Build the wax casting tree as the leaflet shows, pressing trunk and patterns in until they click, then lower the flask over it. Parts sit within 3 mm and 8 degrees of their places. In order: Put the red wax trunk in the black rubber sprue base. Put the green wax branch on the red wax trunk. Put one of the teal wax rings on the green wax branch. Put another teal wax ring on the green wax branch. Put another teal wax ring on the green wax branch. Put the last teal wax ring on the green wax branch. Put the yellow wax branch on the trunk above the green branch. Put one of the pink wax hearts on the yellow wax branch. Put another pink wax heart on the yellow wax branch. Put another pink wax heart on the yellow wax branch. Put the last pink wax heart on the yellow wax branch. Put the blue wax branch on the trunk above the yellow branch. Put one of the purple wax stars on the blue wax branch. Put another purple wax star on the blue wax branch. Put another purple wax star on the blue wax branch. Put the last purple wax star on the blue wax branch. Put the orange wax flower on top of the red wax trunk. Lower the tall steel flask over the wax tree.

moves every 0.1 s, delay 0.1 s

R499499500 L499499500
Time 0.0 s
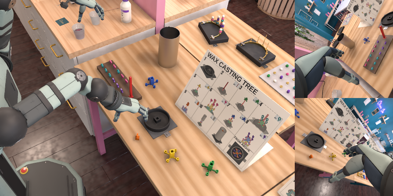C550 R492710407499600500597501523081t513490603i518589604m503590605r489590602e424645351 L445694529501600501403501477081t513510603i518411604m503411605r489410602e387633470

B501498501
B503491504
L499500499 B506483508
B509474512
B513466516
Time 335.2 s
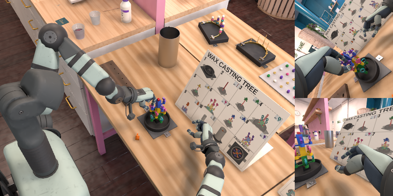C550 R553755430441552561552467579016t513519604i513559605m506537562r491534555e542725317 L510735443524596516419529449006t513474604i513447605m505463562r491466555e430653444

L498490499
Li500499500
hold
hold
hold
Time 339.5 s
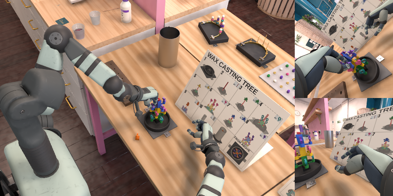C550 R553755430441552561552467579016t513519604i513559605m506537562r491534555e542724317 L513737445518598513422522441000t513469605i514455606m505463554r491464549e434654443

L498500499504500493500t500501500
L498500498503500496500t500501500i500499500
Lt500503500i499497500
L499499499t500504499i499497499
Lt500502500
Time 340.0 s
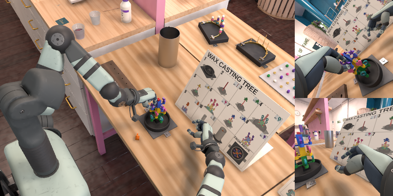C550 R553755430441552561552467579016t513519604i513559605m506537562r491534555e542724317 L513737445527595518425532443000t513471605i514453606m505463554r491464549e436654442

Li500497500m500500502r500501503
Lm500501506r500501504
R498499499t500501500i500499500 L499498500r500501505
R494499498500503501500t500503500i500497500 L498491501m500500503r500501504
R488499496500506502500t501507499i501493499m500500498r500500498 L497485502499501500500m500500502
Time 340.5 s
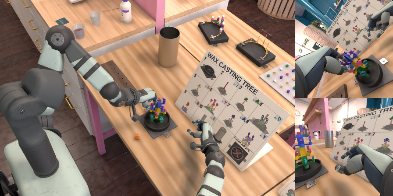C550 R553755430441552561552467579016t513520604i513559605m506537562r491534555e542724317 L513737445527595518425532443004t512473604i513449605m506464559r491466553e436654442

R478499492499511504500t500499500i500499500m499500500r500500501 L495485505494502499500m500500502
R470499489498516505500t500499500r500500501 L493488509489504498500
R466500489498518506500 L491490514485506497500m500500502
R465500490499518506500m500500501e495515483 L492492518483508497500
R465500489499518506500 L495495520483508497500
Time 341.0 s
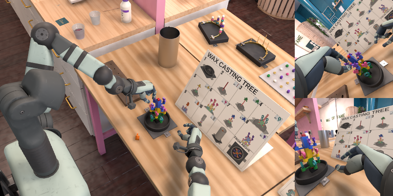C550 R541755426452549572571473565013t513522604i513557605m505537562r491534555e542727306 L510730448529596503422526443004t513473604i513449605m506464561r491466555e419658451

R466500488498518506500 L499498520483508497500
R466500488498518506500 L503501519482508497500
R467500489499518506500 L506503518483507497500
R471500490499516505500 L506504516486506497500
R475500491499513504500 L505503514488505497500
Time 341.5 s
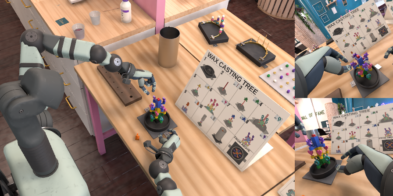C550 R525755422471547583589482542013t513522604i513557605m505537562r491534555e539736304 L510729457532590471415514448004t513473604i513449605m506464562r491466555e405674462

R478499493499512504500 L505502512489505498500
R482499495500509503500 L504502508491504499500
R488499497500506502500 L503501505494502499500
R489499497500504502500e502484533 L502500503496501499500
R479499501500502504500e505458552 L502500502496502499500
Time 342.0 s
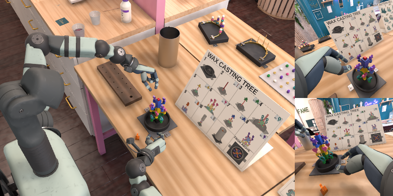C550 R513755419486547587597490521013t513522604i513557605m505537562r491534555e536740317 L513731464531581450411506454004t513473604i513449605m506464562r491466555e407679465

R480501500500503504500e500428568 L502500503496502499500
R496501495499506500500e490414564 L501501504496502499500
R502499492499506499500e483431548 L501501504496501499500
R497498492499506501500e477455536 L502500503496501499500
R490499492499507502500e474466532 L503499503495502499500
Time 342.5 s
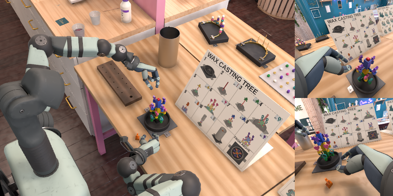C550 R509755418490548587599493514013t513522604i513557605m505537562r491534555e533706346 L514731466531576443410504457004t513473604i513449605m506464562r491466555e409682465

R480500492499512503500e471476530 L506502510490505498500
R474501493499515504500e476493524 L508503517485507497500
R478505499499512504500e490514513 L509505520483507497500
R487510504499507503500e499524504 L511503519483507497500
R496512507e506527498 L511502517483507497500
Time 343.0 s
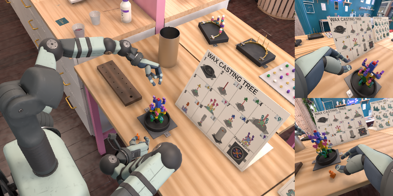C550 R500756416505549587600499495013t513522604i513557605m505537562r491534555e521697360 L518732473527561426406499465004t513473604i513449605m506464562r491466555e417689468

R499510508500501500500e507525494 L509502514485507497500
R500506504 L505501510489505498500
L502500506493503499500
L500499502
L500499499499500499500
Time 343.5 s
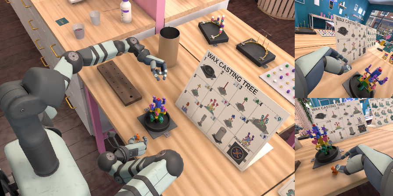C550 R500761419507550586600500492013t513522604i513557605m505537562r491534555e522705360 L522733480520541411403496477004t513473604i513449605m506464562r491466555e432704467

hold
L499499498500500500500
hold
L499499498
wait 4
L500499497
hold
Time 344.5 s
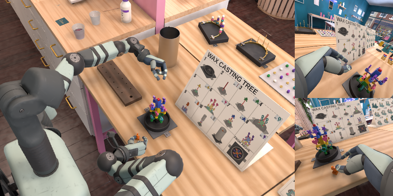C550 R499760419507550586600500492013t513522604i513557605m505537562r491534555e522705360 L522733480520540410403496477004t513473604i513449605m506464562r491466555e433705467

L500498497
hold
hold
R496504502
R494509506e500517501
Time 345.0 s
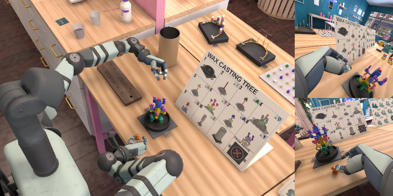C550 R499761419507550586600500492013t513522604i513557605m505537562r491534555e522705360 L522732480520540410403496477004t513473604i513449605m506464562r491466555e433705467

R494513509499501499500e502526498
R497514511e501526499
R499512511
R499509509
R500505504
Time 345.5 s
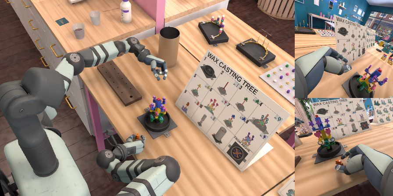C550 R497767425508551586600499491013t513522604i513557605m505537562r491534555e521715360 L522732480520540410403496477004t513473604i513449605m506464562r491466555e433705467

hold
hold
Ri500499500 L499499498
R499500499t500504500i500495500
hold
Ri500495500
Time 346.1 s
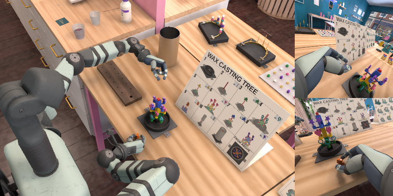C550 R497769426508551586600499491010t513523604i513555605m505537562r491534555e521718360 L522732480520540410403496477004t513473604i513449605m506464562r491466555e433705467

Rt500503500i500495500
Ri500495500
Rt500503500i501495500
Rt500503500i501494500
Rt500503501i501495500
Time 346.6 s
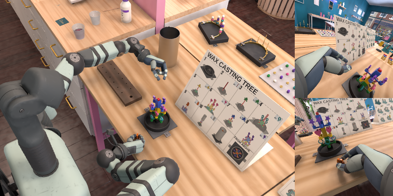C550 R497769426508551586600499491002t513528604i514547606m505537562r491534555e521718360 L522732480520540410403496477004t513473604i513449605m506464562r491466555e433705467

Rt499503500i500495499
Rt499504500
Rt500504498i501494498e507508492
Rt501508497i502491496m500500497r500500498e512513486
Rt501508497i502490496e513516482
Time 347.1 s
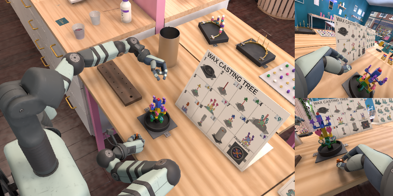C550 R497769426508551586600499491000t513529604i514543605m505537562r491534555e522719359 L522732480520540410403496477004t513473604i513449605m506464562r491466555e433705467

R500499498t501509497r500500497e511516483
Ri501492497m500500497e509516484
Rr500500498e507516485
Rm500500497r500500498e505516486
Re504517487
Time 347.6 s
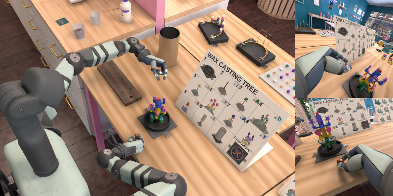C550 R497768426508551586600499491000t513530604i515543605m505537558r491534552e527726351 L522732480520540410403496477004t513473604i513449605m506464562r491466555e433704467

Rm500500498r500500498e502516489
Re500516490
Rt502508498m500500498r500501498e499516491
Re497517492
Re496517493
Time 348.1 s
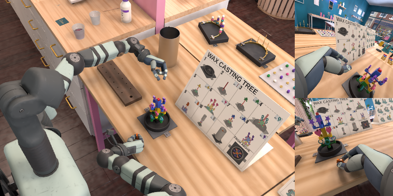C550 R497768426508551586600499491000t513530604i515543605m505537555r491534549e527734345 L522732480520540410403496477004t513473604i513449605m506464562r491466555e433705467

Rm500501498r500501498e494517494
Re493517496
R500499499e491517497
Re489517498
Re488517499
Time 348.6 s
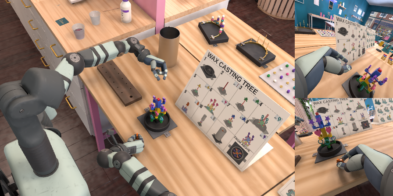C550 R497768426508551586600499491000t513530604i515543605m505538553r491536547e524744343 L522732480520540410403496477004t513473604i513449605m506464562r491466555e433705467

R500499498e487516500
R501493498e489513499
R501483500
R503471506500494500500
R507461513500488500500
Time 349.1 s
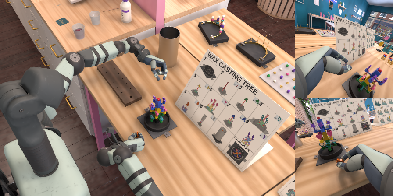C550 R498764427507551586600500492000t513530604i515543605m505538552r491536547e518752342 L522732480520540410403496477004t513473604i513449605m506464562r491466555e433704467

R512454517501484500500
R514452517501482500500
R516451516500481500500
R516450516500481500500e514475506
R518453517500481500500e529454501
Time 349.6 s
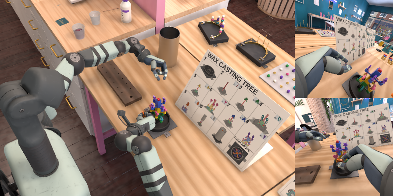C550 R504740436480551584597500524000t513530604i515543605m505538552r491536547e523747341 L522732480520540410403496477004t513473604i513449605m506464562r491466555e433705467

R523458519500481500500e534446490
R528467520501482500500e526458485
R531476519501484500500e517467488
R524490513501490500500e509482492
R513501506501495500500
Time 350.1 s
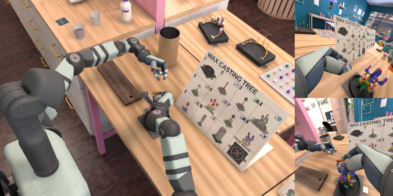C550 R517722447455551573585500553000t513530604i515543605m505538552r491536547e535724338 L522732479520540410403496477004t513473604i513449605m506464562r491466555e433705467

R504505501
R501503499
hold
hold
Rt503508497i501492497
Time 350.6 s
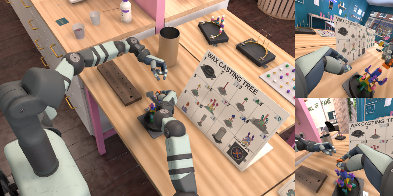C550 R519724448453550572584499555000t513530604i515543605m505538552r491536547e536723337 L522732480520540410403496477004t513473604i513449605m506464562r491466555e433705467

hold
hold
R500500499499502501500
R500502499498504503500
R499503500496506504500
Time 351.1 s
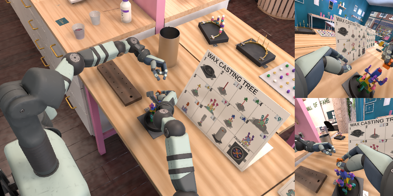C550 R519724448454550573585501553000t514530604i514543605m505538552r491536547e536723337 L522732480520540410403496477004t513473604i513449605m506464562r491466555e433705467

R499505500496507504500t501507498i501493498m500500501
R499506500497505503500r500500501
R500508499
R500508498
R500507498
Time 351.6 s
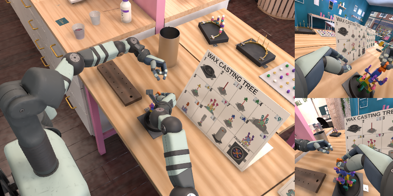C550 R519728449457552574588508546000t514530604i515543606m505538553r491536548e535723340 L522732480520540410403496477004t513473604i513449605m506464562r491466555e433705467

hold
hold
hold
hold
R500500498
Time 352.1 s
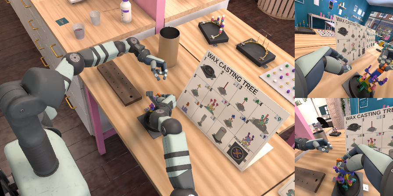C550 R519730449457552574588508546000t514530604i515543606m505538553r491536548e535724339 L522732480520540410403496477004t513473604i513449605m506464562r491466555e433705467

hold
hold
hold
R499501499t501514495i502487494m500499501r500500501
R499502499t502523490i504478489
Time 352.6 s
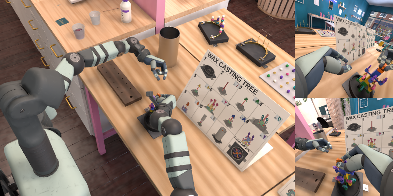C550 R519730449457552574588508546000t514530604i515543605m505538553r491536548e535724339 L522732480520540410403496477004t513473604i513449605m506464562r491466555e433705467

R500502498t503527487i505474486
R500502498m500501499r500500499
hold
hold
hold
R500503499
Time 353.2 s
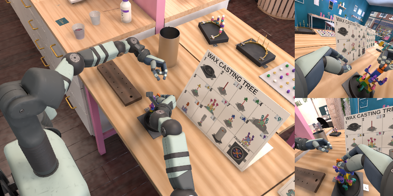C550 R519730449457551574588508546000t514530604i514541605m505538553r491536547e535724339 L522732480520540410403496477004t513473604i513449605m506464562r491466555e433705467

R500504499
R500507498
R500510499
R500513499
R500514498
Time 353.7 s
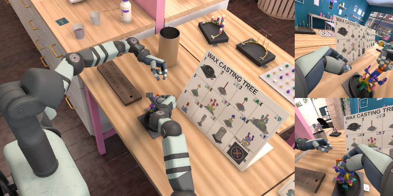C550 R519731449457551575588508546000t515530604i515541605m505538553r491536547e535725338 L522732479520540410403496477004t513473604i513449605m506464562r491466555e433705467

R500514498t501526487i505474484e497508500
hold
R500508498
R499502498
R499498499
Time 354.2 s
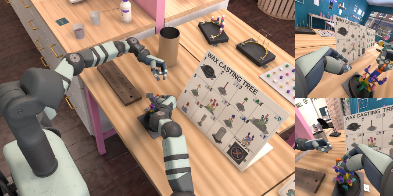C550 R519731449457551575588507546000t515530604i515541605m505538553r491536547e535726338 L522732479520540410403496477004t513473604i513449605m506464562r491466555e433705467

R500495498
R499495498
hold
R500496498
hold
Rt505526488
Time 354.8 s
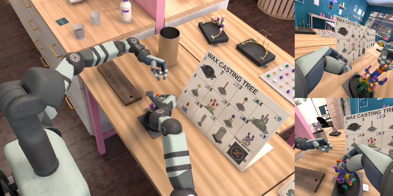C550 R519730449457552573588508546000t512530604i514541605m505538553r491536547e535724339 L522732480520540410403496477004t513473604i513449605m506464562r491466555e433704467

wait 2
R500499498
R500500498t505521492i504480490
R500500498t501507498i501493497
Rt499500500i500501500
Rt499500500
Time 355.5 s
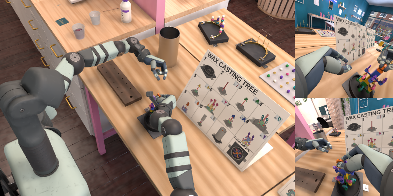C550 R519730449457552574588508546000t513529604i514542605m505538553r491536547e535724339 L522732480520540410403496477004t513473604i513449605m506464562r491466555e433704467

Rt500500499
Rt500500499i500501500
Rt501498500i500502500
R499500498t501494500i499509500m500499502r500499502
R499500498t501491500i499512500m500500503r500499504
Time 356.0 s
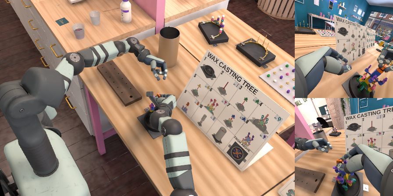C550 R519730449457552574588508546002t512526604i514544605m505538553r491536547e535724339 L522732480520540410403496477004t513473604i513449605m506464562r491466555e433704467

Rt500495500m500499506r500498505
Rt500499500i499505500m500500504r500499505
Rt500502500m500501503r500500504
Rt500503500m500500502
Rm500500502
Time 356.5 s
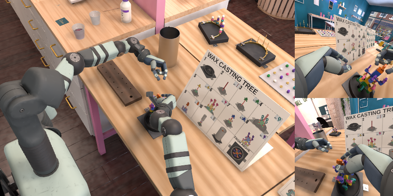C550 R519730449457552574588508546012t513522604i513555605m505538560r491534555e535724339 L522732480520540410403496477004t513473604i513449605m506464562r491466555e433704467

hold
Rm500500502
hold
Li500499500
Lt500504501i499494501m499500503r500500501
Lt500515502i499482502m499496518r500502511
Lt500528501i502472501m498477536r499491533
Lt500531498i503473498m498456537r498461545
Lt500523496i505481496m499456522r498446533
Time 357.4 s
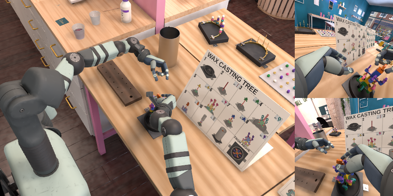C550 R519730449457552574588508546011t513523604i513555605m505537562r491534555e535724339 L522732480520540410403496477030t512488607i513430608m504459583r491468570e433704467

Lt500512497r499455512
Lm500485500r500480500
Lr500491498
hold
hold
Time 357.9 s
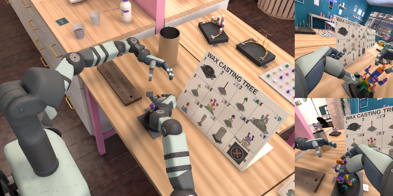C550 R519730449457552574588508546011t513523604i513555605m505537562r491534555e535724339 L522732480520540410403496477081t512510603i517415606m503412606r489413603e433704467

R502493495 L497497502503499500500t500494502i500499500m500501500r500501500
R504486489 L495495507507499500500t500491501i500503500m500505500r500505500
R510484477 L493492514512498500500t500488501i500506500m500508500r500508500
R516486466501499499500e514491471 L491490520516497500500t500489500i500509500m500510500r500510500
R521490456501498499500e517492457 L490489523518497500500t500490500i500509500m500510500r500511500
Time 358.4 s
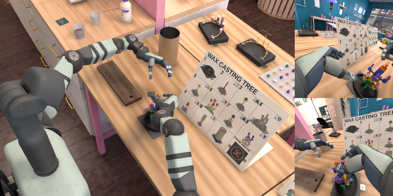C550 R521726444457552574588508546011t513523604i513555605m505537562r491534555e537722336 L521731484521548415403498475072t512501605i517419606m503416605r489415602e432701467

R523494451501497499500e515491449 L490489523518497501500t500490500i500510500m500511500r500511500
R524496450502497499500e511496444 L490489524519497501500t500489500i500510500m500511500r500511500
R523496450502497498500e506494443 L489489524519497500500t500489500i500509500m500511500r500510500
R523496450e502492442 L489489524519497500500t500497500i500509500m500511500r500511500
R523496450501498499500e497493443 L489490524519496500500t500497500i500505500m500505500r500505500
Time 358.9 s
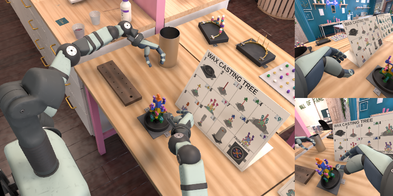C550 R534723419455551573586504550011t513523604i513555605m505537562r491534555e544718308 L516727498526573437405508470040t512485605i517434606m503433605r489433602e430692466

R523496451501497499500e492492445 L490490523519496500500t500501500m500501500r500504500
R524496451502497499500e487492446 L490490523519497500500t500494499i500504499m500501499
R523496451502497499500e484496451 L490490523519497501500t500499500i500502500m500502500
R522497453501498499500e483493457 L489492524518496501500t500498500i500502500m500501500
R517497464501498499500e486491469 L490491524518496500500i500499500m500501500
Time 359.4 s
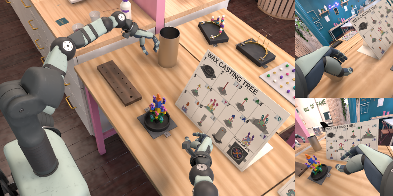C550 R546721393453550573584501554011t513523604i513555605m505537562r491534555e538714278 L511722513529590468407519468029t512481604i517441605m503439605r489440602e428683465

R511497477e491493482 L490491524519497500500m500501500
R505499490 L490492524519497500500
R501500497 L490493523517497500500
L492494517513498500500
L495495510509498500500
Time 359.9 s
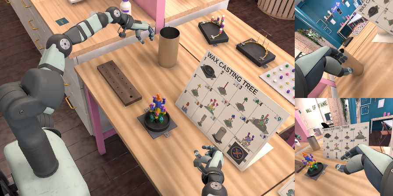C550 R552721382452550572583500555011t513523604i513555605m505537562r491534555e533711268 L506718528530595502409529470028t512481605i517440605m503440605r489440602e426679463

L497497504
hold
hold
hold
L499500499501500500500
hold
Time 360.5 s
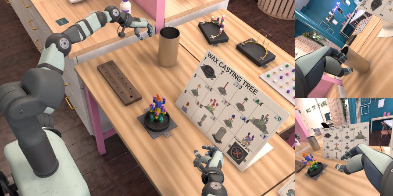C550 R552721382452550572583500555011t513523604i513555605m505537562r491534555e533711268 L505717531530595510410531471028t512481605i517440605m503440605r489440602e425678463

hold
hold
L499499498
hold
hold
R499500500
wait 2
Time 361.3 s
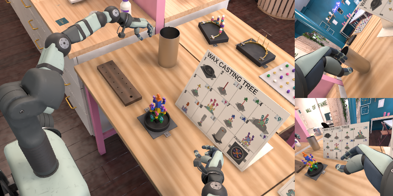C550 R552721382452550572583500555011t513523604i513555605m505537562r491534555e533711268 L505717531530595510410532472028t512481605i517440605m503440605r489440602e425678463

hold
B503500500
B513501500
B526502500
B536502500
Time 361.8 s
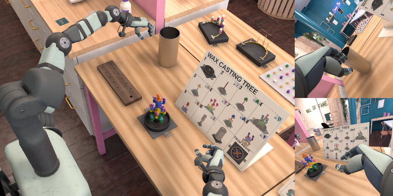C550 R553720384452550572583500555011t513523604i513555605m505537562r491534555e535711270 L506716532530595511410532472028t512481605i517440605m503440605r489440602e427678464

B540502501
B537502501
L497496498500500500500 B528502500
B515501500
hold
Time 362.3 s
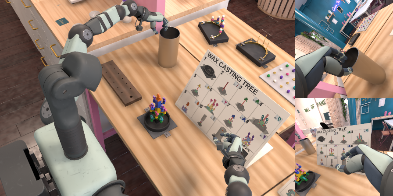C550 R570721396452550572583501555011t513523604i513555605m505537562r491534555e550711281 L523718545529595510409531471028t512481605i517440605m503440605r489440602e442678475

L495497495
hold
hold
hold
hold
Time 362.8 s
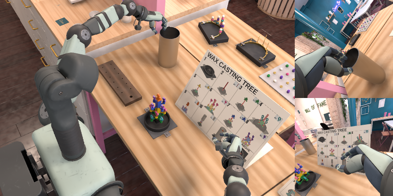C550 R569721395452550572583500555011t513523604i513555605m505537562r491534555e551711281 L522717544530595510409531471028t512481605i517440605m503440605r489440602e442678476

hold
hold
hold
hold
L499506498
